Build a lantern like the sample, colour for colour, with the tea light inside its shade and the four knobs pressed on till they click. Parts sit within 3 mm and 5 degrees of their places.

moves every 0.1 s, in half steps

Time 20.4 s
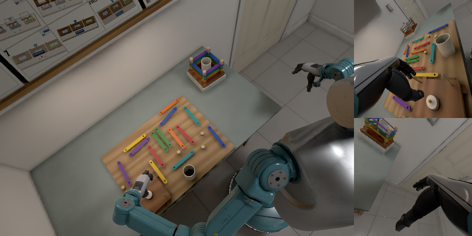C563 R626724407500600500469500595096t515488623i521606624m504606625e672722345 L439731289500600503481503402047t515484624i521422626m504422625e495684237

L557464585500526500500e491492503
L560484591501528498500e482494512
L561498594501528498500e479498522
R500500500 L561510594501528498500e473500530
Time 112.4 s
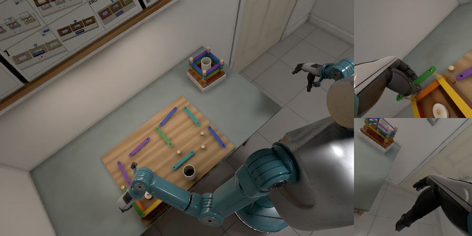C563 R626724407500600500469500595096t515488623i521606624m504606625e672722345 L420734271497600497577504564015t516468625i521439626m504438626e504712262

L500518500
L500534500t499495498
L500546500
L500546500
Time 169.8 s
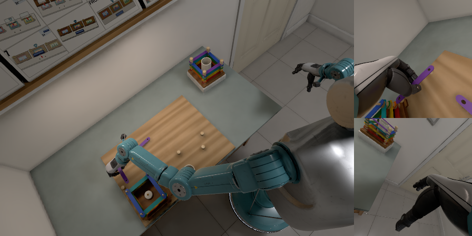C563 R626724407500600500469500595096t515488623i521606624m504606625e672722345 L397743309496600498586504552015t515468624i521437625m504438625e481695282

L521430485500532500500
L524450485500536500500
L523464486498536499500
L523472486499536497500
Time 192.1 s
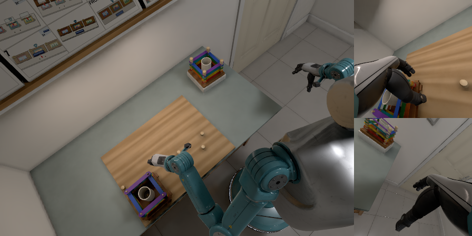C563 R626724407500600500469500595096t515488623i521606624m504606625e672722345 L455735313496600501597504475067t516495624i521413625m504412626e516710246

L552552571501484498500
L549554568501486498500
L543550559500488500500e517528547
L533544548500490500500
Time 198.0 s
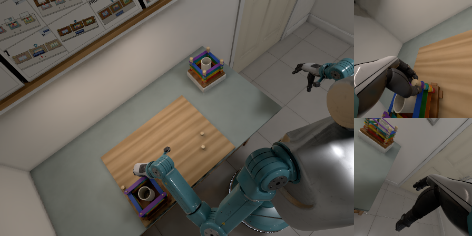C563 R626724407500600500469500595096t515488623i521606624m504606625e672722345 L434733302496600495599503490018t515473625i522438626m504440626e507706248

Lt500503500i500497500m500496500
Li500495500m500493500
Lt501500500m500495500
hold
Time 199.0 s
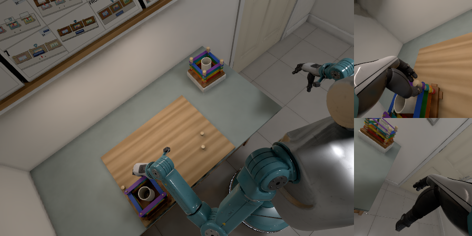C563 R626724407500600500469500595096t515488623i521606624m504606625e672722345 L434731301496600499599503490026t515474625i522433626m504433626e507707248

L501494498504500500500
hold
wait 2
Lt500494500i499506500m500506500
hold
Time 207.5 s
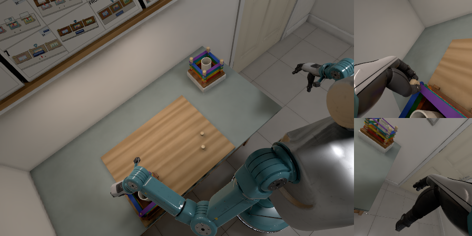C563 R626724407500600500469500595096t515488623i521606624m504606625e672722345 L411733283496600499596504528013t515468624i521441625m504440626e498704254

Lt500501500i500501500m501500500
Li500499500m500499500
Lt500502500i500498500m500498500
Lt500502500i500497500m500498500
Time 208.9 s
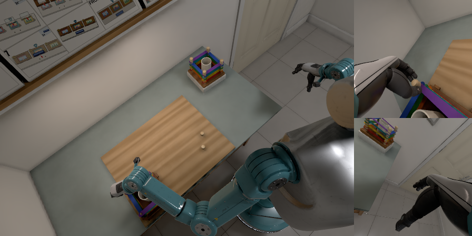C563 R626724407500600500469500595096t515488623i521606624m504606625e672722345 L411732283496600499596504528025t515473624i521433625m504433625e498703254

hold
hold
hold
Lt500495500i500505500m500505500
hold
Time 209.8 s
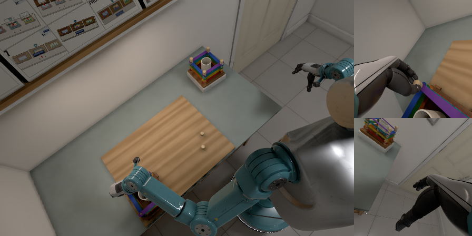C563 R626724407500600500469500595096t515488623i521606624m504606625e672722345 L411730283496600499596504528013t515468625i521440626m504440626e498703254

Lt501494498i499503498m500500499
Lt501489497i499505498m500501499
L500502500t501489497i499507498m500503499
L500504500i500508498m500504499
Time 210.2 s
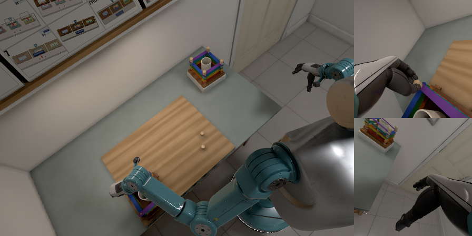C563 R626724407500600500469500595096t515488623i521606624m504606625e672722345 L412731283496600499596504528011t515466624i521439625m504439625e498703254

L500506500t501490497
L500508500t501489496i500509497m500505498
L500510500
hold
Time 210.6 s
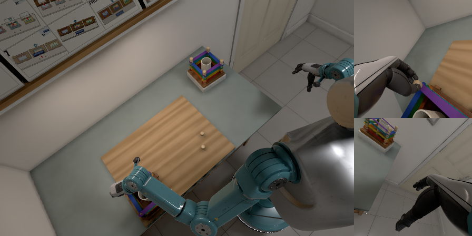C563 R626724407500600500469500595096t515488623i521606624m504606625e672722345 L411731283496600499596504528011t515466624i522441625m504440625e498703254

Li499507498m500504499
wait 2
L503488499t501494499i500504499m500502499
L508472505501504498500t500501500i501500500m500500499
L528464523501516498500i500499499m500499499e503492485
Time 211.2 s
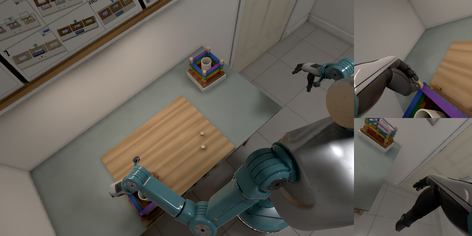C563 R626724407500600500469500595096t515488623i521606624m504606625e672722345 L412728283496600499596504527006t516463623i522443625m504441624e498703253

L553470544500526500500t499507501i500494501m500495501
L569482556500534500500t500511501i500490501m500490501
L574494562498538499500t500515501i500486501m500486501
L576502563498538499500
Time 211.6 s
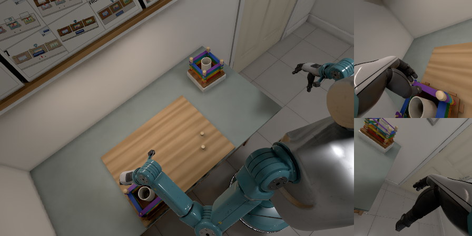C563 R626724407500600500469500595096t515488623i521606624m504606625e672722345 L426724294496600500600504504029t515475624i522432626m504431625e503704250

L578506564501538498500
L578510564501540498500e524506485
L576512566501540498500
L576514566501540498500
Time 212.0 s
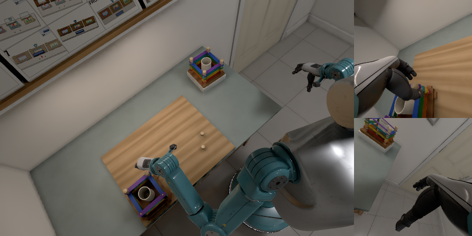C563 R626724407500600500469500595096t515488623i521606624m504606625e672722345 L442726308496600500597504475041t515482625i522425626m504425626e508706247

L578518564501540498500
L576518563500540500500i499499500
L576518563500538500500
L578522564501538498500
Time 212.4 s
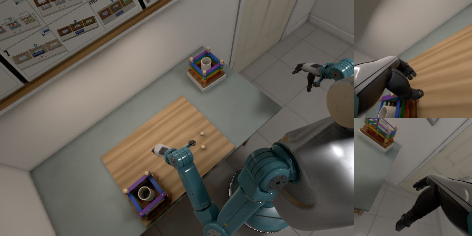C563 R626724407500600500469500595096t515488623i521606624m504606625e672722345 L459730322496600501586504448042t515482625i521425626m504425626e511708247

L578522564501540498500
L576524563501540498500e492500509
L576526563501538498500e488500511
L576528563501538498500e489506521
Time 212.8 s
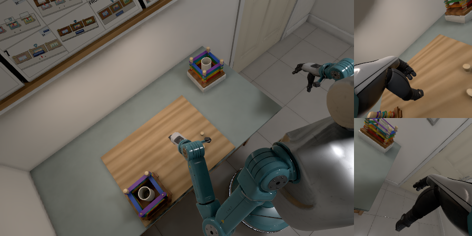C563 R626724407500600500469500595096t515488623i521606624m504606625e672722345 L476735336497600502567503426042t515482625i521425626m504425626e510708249

L576530563501540498500
L576536563501540498500
L574540562500538500500
L566542557500534500500
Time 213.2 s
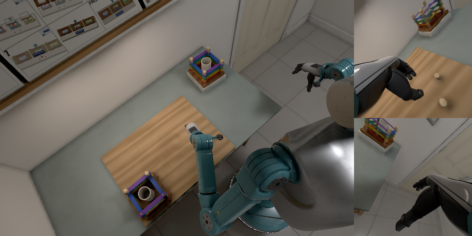C563 R626724407500600500469500595096t515488623i521606624m504606625e672722345 L492743349498600502543503410042t515482625i521425626m504425626e508711255

L555544547501528498500
L535540530501518498500
L519530515501510498500
L507516507
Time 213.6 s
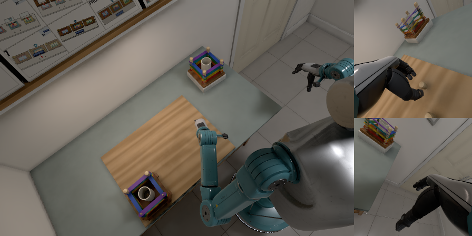C563 R626724407500600500469500595096t515488623i521606624m504606625e672722345 L501751357499600503529503404042t515482625i521425626m504425626e508713260

hold
hold
hold
hold
L498512499t500494500i500507500m500506500
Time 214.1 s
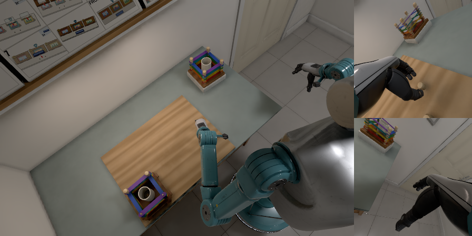C563 R626724407500600500469500595096t515488623i521606624m504606625e672722345 L501752357499600503528503404042t515482625i521425626m504425626e508714260

L498522499502500501500t500488500i500513500m500512500
L499528502t500487500i500514500m500513500
L499528502t500493500i500507500m500506500
L500520500t500496499i500504499m501504499
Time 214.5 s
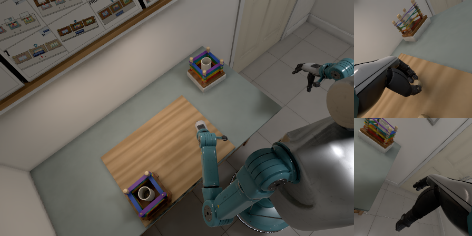C563 R626724407500600500469500595096t515488623i521606624m504606625e672722345 L501757357499600504528504404017t515470625i521438626m504437626e510714260

L501512498t500499499i500503499
L500508500t501497499i500505499
hold
hold
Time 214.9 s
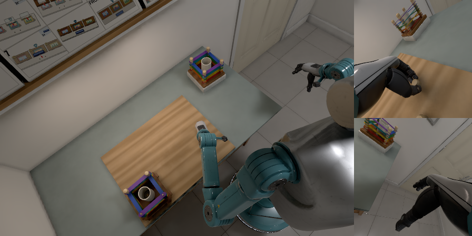C563 R626724407500600500469500595096t515488623i521606624m504606625e672722345 L501758357499600504528504404017t515470624i521439626m505439625e511715260

hold
hold
L493490496
L485480490500502500500
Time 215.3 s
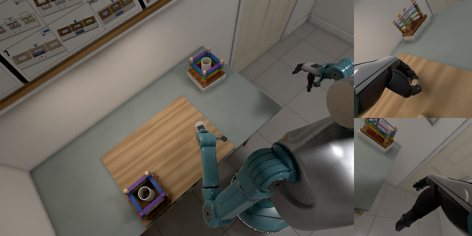C563 R626724407500600500469500595096t515488623i521606624m504606625e672722345 L500757357499600504528504404017t515471624i521439626m505439625e510714259

L466472476500504500500
L447468461500508500500
L433464449500510500500
L425462442500510500500
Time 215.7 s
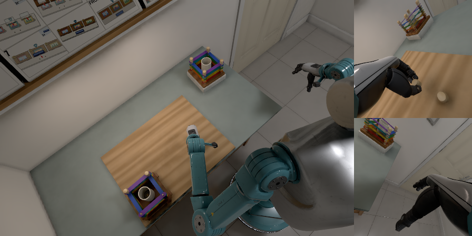C563 R626724407500600500469500595096t515488623i521606624m504606625e672722345 L488750347499600504522504403017t515471624i521439626m505439625e501704251

L426462438498510499500e461422446
L429462433498512499500e474426448
L432464428499512502500
L435464424499512502500
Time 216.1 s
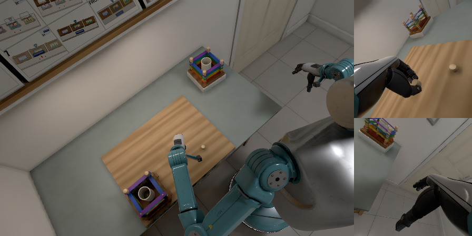C563 R626724407500600500469500595096t515488623i521606624m504606625e672722345 L473742332499600504514504401017t515471624i521439626m505439625e495688240

L439464420500512500500e514456457
L444464416500512500500e533490464
L452466412498512499500e540508471
L459468409497512501500e540516478
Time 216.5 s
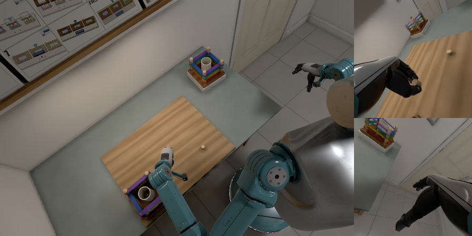C563 R626724407500600500469500595096t515488623i521606624m504606625e672722345 L461734314500600504505504400017t515471624i521439626m505439625e501684232

L465470406497512501500e535508480
L469470404498512499500e529508485
L475472403498512499500e526508489
L482476403498512499500e522502488
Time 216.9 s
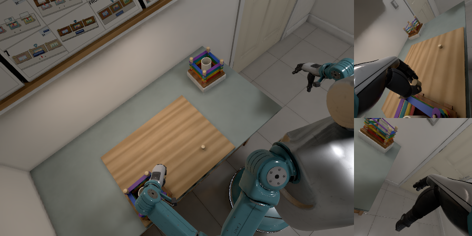C563 R626723407500600500469500595096t515488623i521606624m504606625e672722345 L455727293499600504496504400017t515471624i521439626m505439625e508686228

L488482411498510499500e518508495
L493488426498508499500e514512500
L498496448498506499500
L499504468
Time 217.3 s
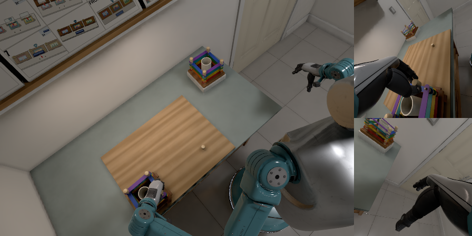C563 R626724407500600500469500595096t515488623i521606624m504606625e672722345 L453725279500600505490504401017t515471624i521439626m505439625e512687227

L500504486498502499500
hold
hold
hold
hold
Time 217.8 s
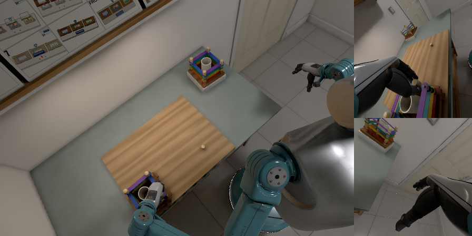C563 R626724407500600500469500595096t515488623i521606624m504606625e672722345 L453725278500600504489504401017t515471624i521439626m505439625e512687227

L503516499
L503528499
L503526499
L502518501
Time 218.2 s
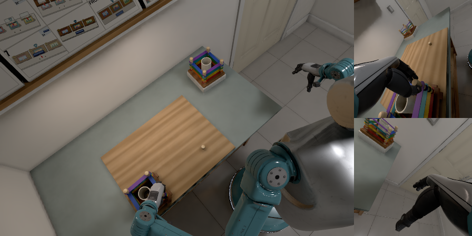C563 R626724407500600500469500595096t515488623i521606624m504606625e672722345 L454730278500600504489504401017t515471624i521439626m505439625e513688227

L500512500
L500510500
L500510500
L500510500
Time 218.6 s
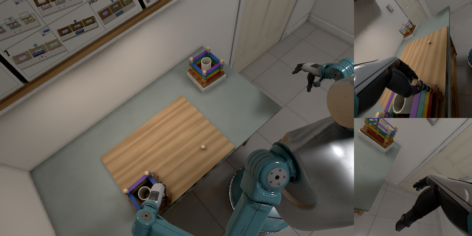C563 R626724407500600500469500595096t515488623i521606624m504606625e672722345 L454732278500600504489504401017t515471624i521439626m505439625e513689227

L500506500
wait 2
Lt500498500i500502500
Lt500499500i500501500
Lt500501500i500499500m500499500
Lt500502500i500498500m500498500
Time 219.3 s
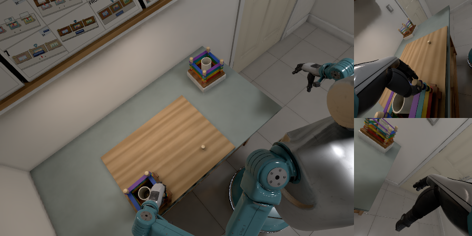C563 R626724407500600500469500595096t515488623i521606624m504606625e672722345 L454732278500600504489504401018t515471625i521438626m505439625e513690228

Lt500503500i500497500m500497500
Lt500503500i500497500m500496500
Lt500501500i500495499m500496500
Li500497499
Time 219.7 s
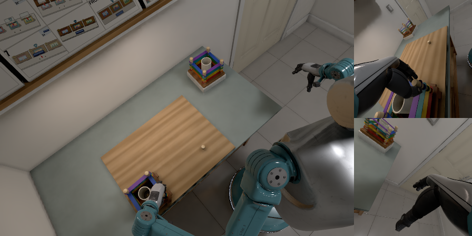C563 R626724407500600500469500595096t515488623i521606624m504606625e672722345 L454732278500600504489504401025t515474625i521435626m505435625e513690228

Lt500499500
hold
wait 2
L500496500
L499490497
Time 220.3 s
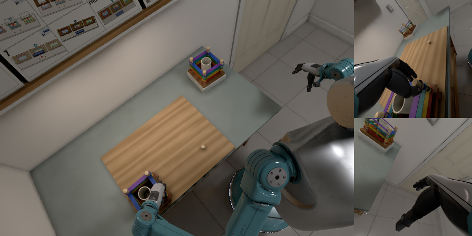C563 R626724407500600500469500595096t515488623i521606624m504606625e672722345 L454732278500600504489504401025t515473625i521433625m505433625e513690228

L499488497
hold
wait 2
Lt500494500i500505500m500505500
Li500510500m500509500
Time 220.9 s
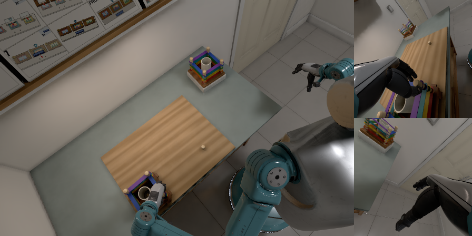C563 R626724407500600500469500595096t515488623i521606624m504606625e672722345 L454731278500600504489504401023t515472625i521434625m505434625e513689227

Lt500494500i500505500m500504500
Lt500495500i500505500m500505500
Lt501496499i500502499m499500500
L500502500t501491497i500506498m500502499
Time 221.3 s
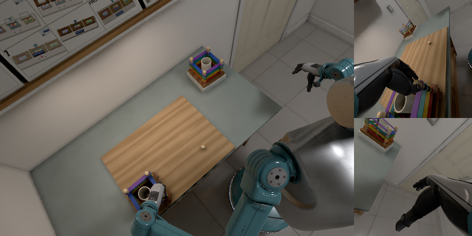C563 R626724407500600500469500595096t515488623i521606624m504606625e672722345 L454731278500600504489504401014t515468625i521439626m504440625e513689227

Lt501487495i499509497m500503498
hold
Lt501487496i499510497m500504498
L500504500
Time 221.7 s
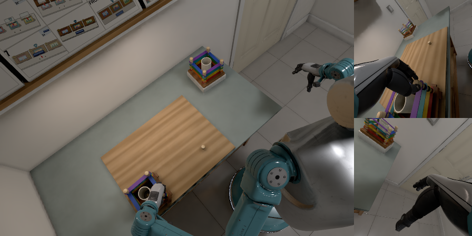C563 R626724407500600500469500595096t515488623i521606624m504606625e672722345 L454731278500600504489504401011t515466624i521440626m504440625e513689227

L500506500
L500508500
L500508500498500499500
hold
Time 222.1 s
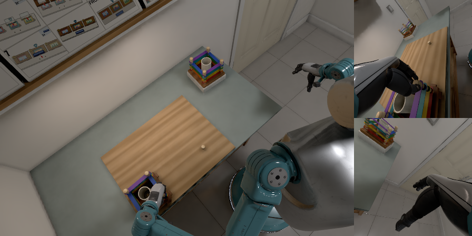C563 R626724407500600500469500595096t515488623i521606624m504606625e672722345 L454731278500600504489504401011t515467624i521440625m504441624e513689227

hold
L500490500t501493499i500504499m500502500
L502474504500502500500t500499500i500501500m500500501
L518464524500508500500t500502500i500499500m500499500
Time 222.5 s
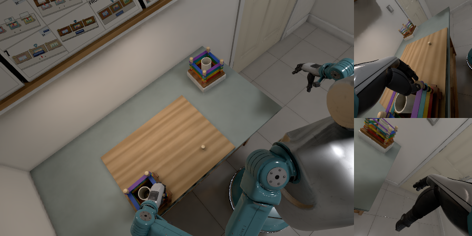C563 R626724407500600500469500595096t515488623i521606624m504606625e672722345 L454729278501600503489503401008t515464624i521442625m504442625e513688227

L535466546500518500500t500506500i500494500m500496500
L549482565500524500500t500510500i500489500m500490500
L558498576500528500500t500514500i500486500m500486500
L562510581500530500500i500489500m500488500
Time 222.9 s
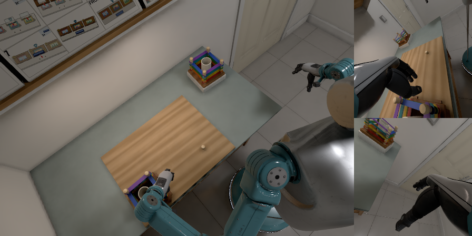C563 R626724407500600500469500595096t515488623i521606624m504606625e672722345 L464725291501600503473503404028t515475624i521431625m504432625e511688228

L562516581501530498500
L561522580501530498500
L562526578501528498500i500499500e470506524
L560528577503528499500
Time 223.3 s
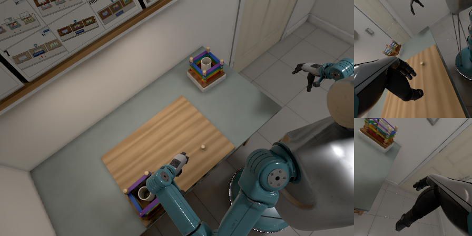C563 R626724407500600500469500595096t515488623i521606624m504606625e672722345 L477729308502600502452503412041t515481624i521425625m504425625e506690233

L560532577503528499500
L558536576501528498500
L557540575500528500500
L556544572502528501500
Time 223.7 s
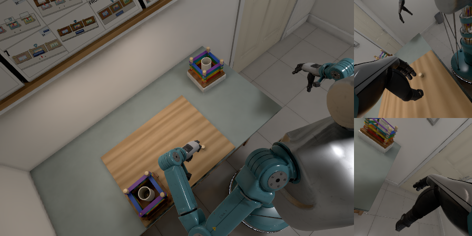C563 R626724407500600500469500595096t515488623i521606624m504606625e672722345 L490737324502600502435503424042t515482624i521425625m504425625e497692242

L552548567503526499500
L542550556501520498500
L531548544500514500500
L519540526502510501500
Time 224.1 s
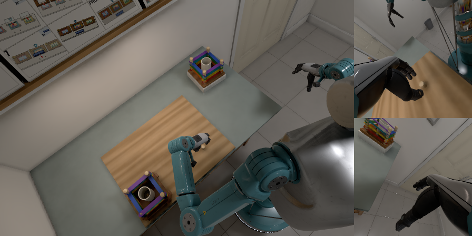C563 R626724407500600500469500595096t515488623i521606624m504606625e672722345 L500747337502600501424503435042t515482624i521425625m504425625e491696254

L511530512
L505516503501502498500
hold
hold
